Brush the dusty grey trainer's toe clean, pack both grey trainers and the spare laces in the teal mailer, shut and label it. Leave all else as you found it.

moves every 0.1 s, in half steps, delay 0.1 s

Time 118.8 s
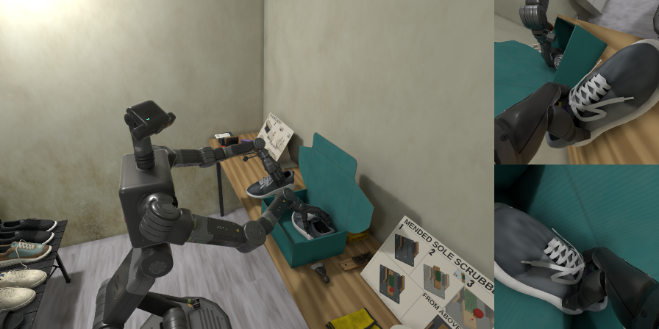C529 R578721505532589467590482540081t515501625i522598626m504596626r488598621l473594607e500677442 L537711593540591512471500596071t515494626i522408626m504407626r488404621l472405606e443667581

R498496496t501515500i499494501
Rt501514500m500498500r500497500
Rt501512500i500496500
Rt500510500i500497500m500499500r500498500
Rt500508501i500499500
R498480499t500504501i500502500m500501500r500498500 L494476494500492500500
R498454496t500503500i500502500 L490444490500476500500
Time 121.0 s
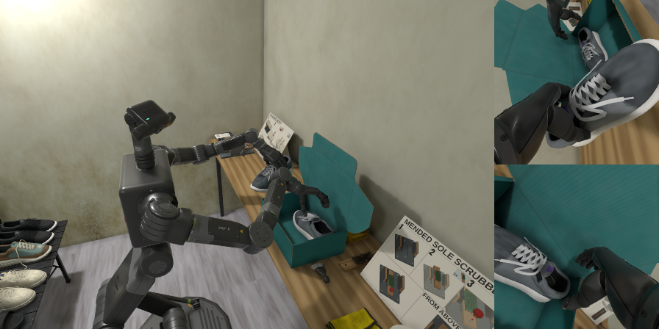C529 R571689498533589468590482540082t515498625i521595625m504595625r488596621l472595607e507670431 L535684580529591531428500570071t516494626i522408626m504407626r488404621l472405606e434666588

R487414435 L511444421500464500500
R497414438 L512454424500464500500
R505412440e518458464 L511460425498464499500
R513412443 L509468424498464499500
R522410446 L510474423500464500500
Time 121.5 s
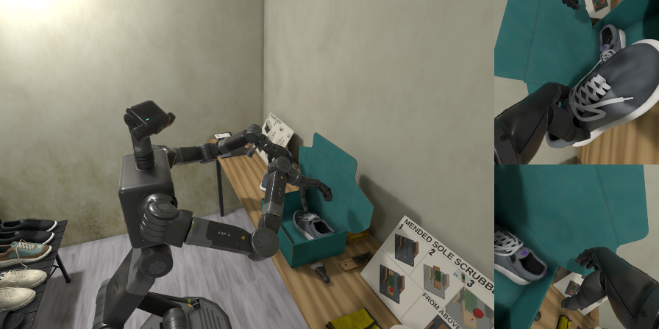C529 R569668482533589468590482540082t515498625i521595625m504595625r488596621l472595607e511664419 L538670560518590539409500542072t515494626i521408626m504407626r488404621l472405606e446661581

R529412450 L512482424500464500500
R539412453 L512490424500464500500
R545416459 L511498425500464500500
R553420464 L511502425500464500500
R561424471 L508510426500464500500e545476438
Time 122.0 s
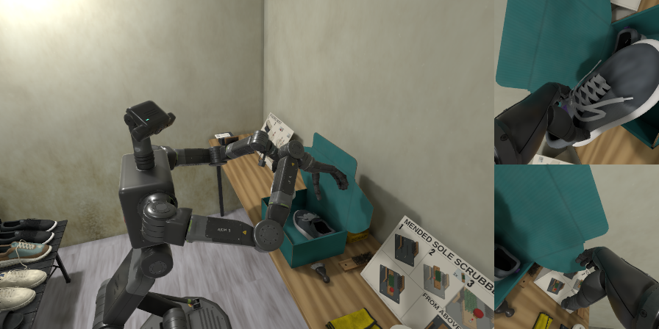C529 R579643468532589468590482540082t515498625i521595625m504595625r488596621l472595607e515647416 L541667539503590543400500506072t515494626i521408626m504407626r488404621l472405606e463658563

R545446482 L508518426500464500500e539464444
R517474494 L510528427498464499500e536472438
R500494500 L512540428498464499500e534492422
L510550427500464500500e529502415
L504538449500474500500e519500439
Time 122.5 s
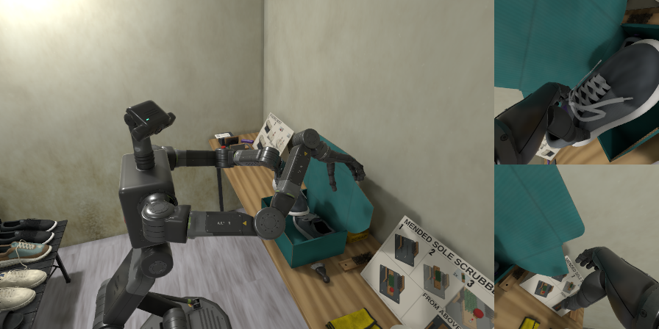C529 R587634464532589468590482540082t515498625i521595625m504595625r488596621l472595607e515641417 L544674521490591541403500476072t515493626i521408626m504407626r488404621l472405606e471653549

L500514479e507498476
hold
hold
L496496502
hold
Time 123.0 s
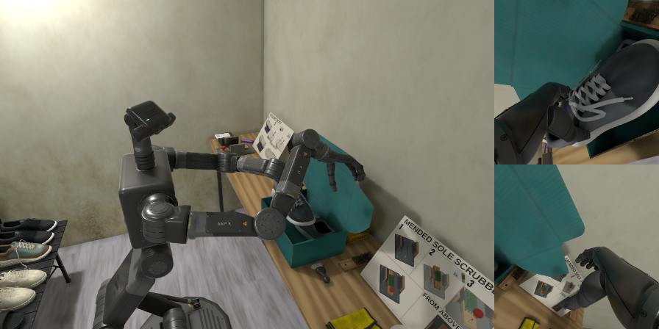C529 R587634464532589468590482540082t515498625i521595625m504595625r488596621l472595607e515641417 L545680514485590540406500465072t515493626i521408626m504407626r488404621l472405606e474653541

hold
R496498502 L497498501
hold
R495498504
hold
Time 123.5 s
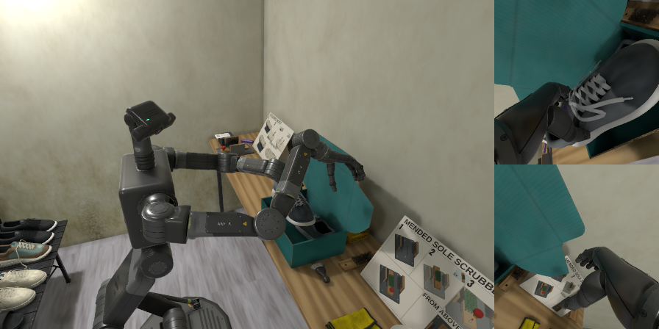C529 R587635465532589468590482540082t515498625i521595625m504595625r488596621l472595607e515641417 L545680514485590540406500465072t515493626i521408626m504407626r488404621l472405606e474653541

hold
L494518494498502499500
L492544491498504499500
L492568493
L497576498
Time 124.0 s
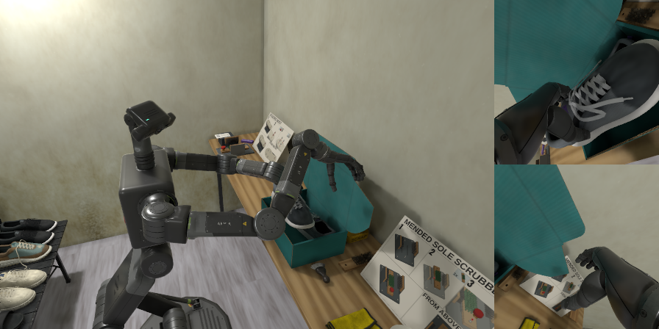C529 R587635465532589468590482540082t515498625i521595625m504595625r488596621l472595607e515641417 L544685513486591540406500466072t515493626i521408626m504407626r488404621l472405606e473656541

L497580501
L497580501500502500500
L497574501e488532497
L497570501e489528496
L497556501e491524495
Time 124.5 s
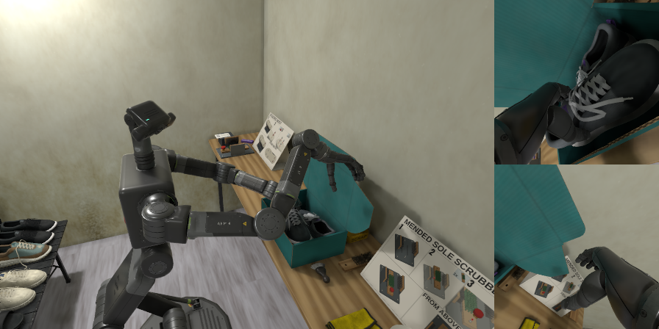C529 R587635465532589468590482540082t515498625i521595625m504595625r488596621l472595607e515641417 L544707513486590540405500467072t515493626i521408626m504407626r488404621l472405606e470667540

L497548501t501469497i500515501m500507500r500505501l501501501e492518493
L497536501t500490500i500505501m500502500r500502500l500500501e496510495
L497524501t500501500i500499500m500499500r500499500l500499500e499502497
L496512500t500501500i500499500m500498500r500498500
Li500498500m500498500r500497500l500497499
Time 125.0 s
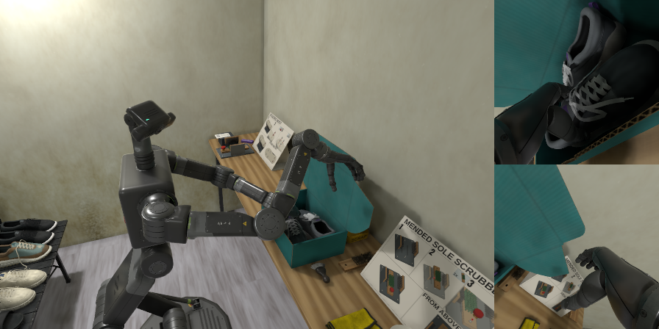C529 R587635465532589468590482540082t515498625i521595625m504595625r488596621l472595607e515641417 L544720513486590540405500468076t515496626i521406626m504406626r488403622l472405607e468671539

L497496501t500501500i500498500m500497500r500497500l500497498
Lt500505500i500498501m500495500r500495500l500495498
Lt500509499i500495500m500495499l500494497
Lt500508499i500495499m500496499r500498500l499493497
Lt500505499i500496499l500497498
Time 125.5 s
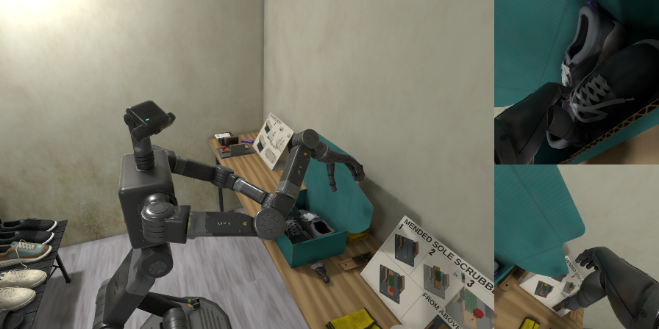C529 R587635465532589468590482540082t515498625i521595625m504595625r488596621l472595607e515641417 L544720513486591540405500468089t515504625i521399626m504400626r488397622l472400604e468671539

hold
Lt500502500m500499500
Li500501501l499498499
L498498503
hold
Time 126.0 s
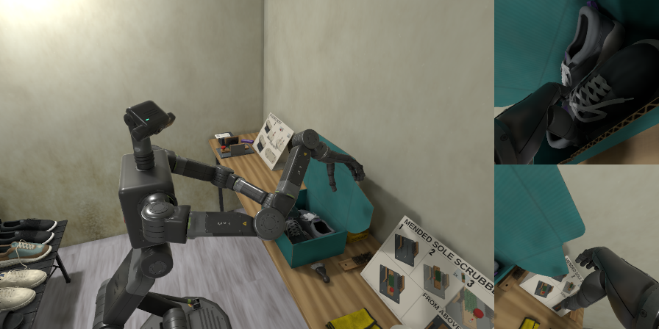C529 R587635465532589468590482540082t515498625i521595625m504595625r488596621l472595607e515641417 L544720513486591540405500468096t515508624i521397625m504398626r488397622l473401605e468671539

hold
hold
R460498489 L496470502
R425498475 L496442502
R406496466e496526451 L497424501
R411496469e496514456 L497420501
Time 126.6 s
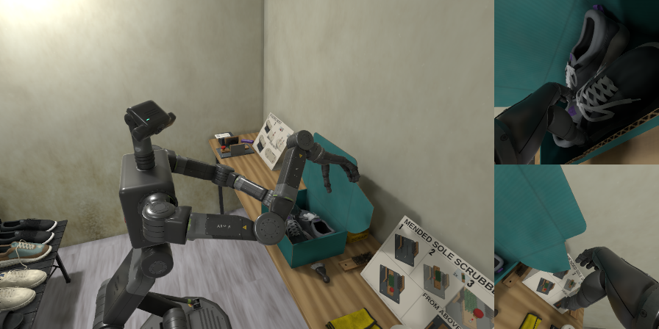C529 R580635462533589468590481540082t515498625i521595625m504595625r488596621l472595607e515644413 L544714513486591540405500468095t515508624i521399626m504398626r488397622l472400605e469669540

R446498482e497508477 L497410505500498500500
R480498495 L495404516498496499500t500497500m500502499r500503500l500503502
R496498502 L491420551495490493500t500492500i500505499m500508499r500508500l500508503
L486446584491484488500t500488500i500508500m500512500r500512500l500510504e480486570
L480470606487480486500t500489500i500509499m500513500r500512500l500507503e464500586
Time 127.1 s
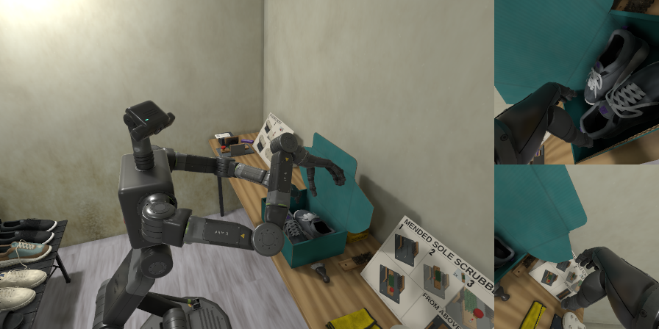C529 R569635458533589468590481540082t515498625i521595625m504595625r488596621l472595607e515647407 L543692517487592538407502464088t515504625i521401626m504401625r488401622l472404607e470660546

L479486612486478485500t500495500i500510500m500505501r500505500l500505501e457510582
L479502612486476485500t500495500i500504500m500505500r500505500e450518575
L481512612486476485500t500496500i500504500e445520570
L482522610487478483500t500496500i500501500m500501500
L481532609487478483500t501485499i500508500m500504500
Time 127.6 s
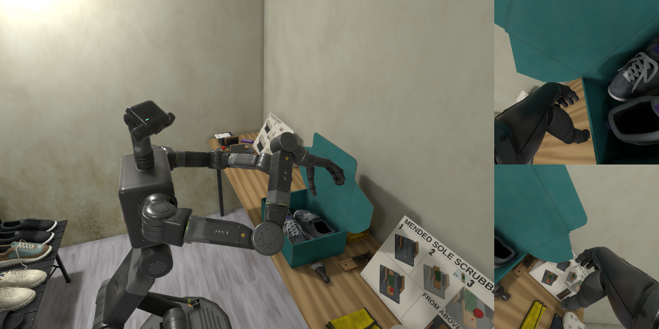C529 R568635458532589468590482540082t515498625i521595625m504595625r488596621l472595607e515647407 L539690546494597524417509446064t515492625i521413626m504414625r488414622l472413609e458663567

L481542605487478486500t500499500i500501500m500501500
L482548594489480487500t500503500
L487532557493488492500i500498500
L495512520
L500498500
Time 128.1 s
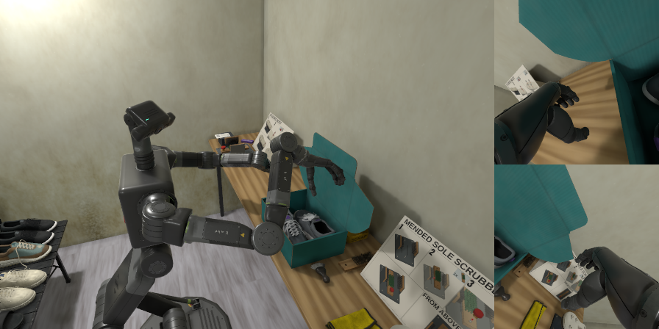C529 R568635458532589468590482540082t515498625i521595625m504595625r488596621l472595607e515647407 L535701570503599513429511431059t515490624i521415626m504416625r488414622l472413609e444670578

hold
hold
hold
L497496498
L498496496
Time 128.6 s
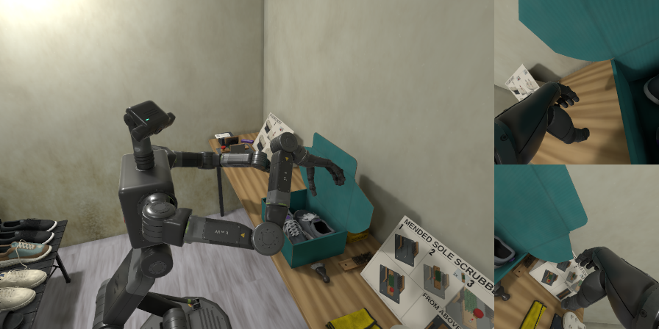C529 R568635458532589468590482540082t515498625i521595625m504595625r488596621l472595607e515647407 L535701570503599513429512431060t515490624i521416626m504416625r488414622l472413609e444670578

hold
hold
hold
B500501500
B501505500
B501512500
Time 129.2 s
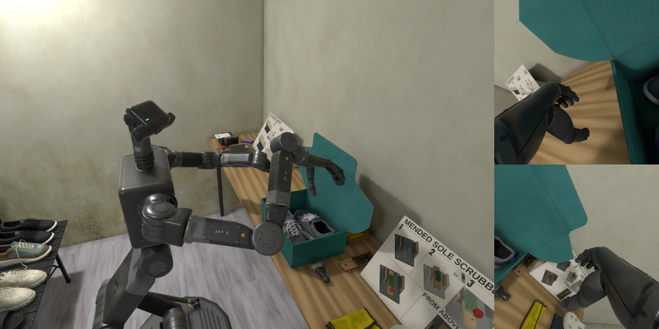C529 R568635458532589468590482540082t515498625i521595625m504595625r488596621l472595607e514647408 L535700570503599514429512431060t515490624i521416626m504416625r488414622l472413609e444670579

B502518500
L496500507 B502524500
B503530500
B504535500
B504540500
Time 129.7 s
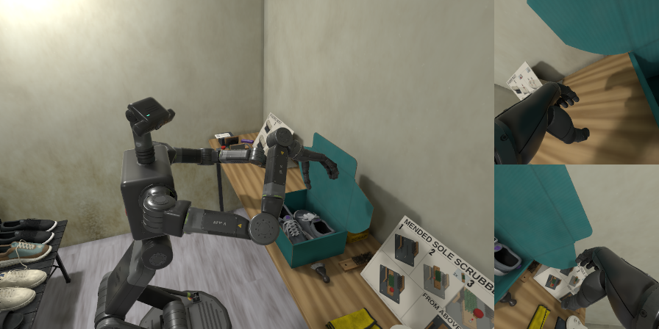C529 R565635472532589468590482540082t515498625i521595625m504595625r488596621l472595607e511647422 L532700585503599514429512431060t515490624i521416626m504416625r488414622l472413609e441670593

B504545500
B505549500
B506554500
B506557500
B506560500
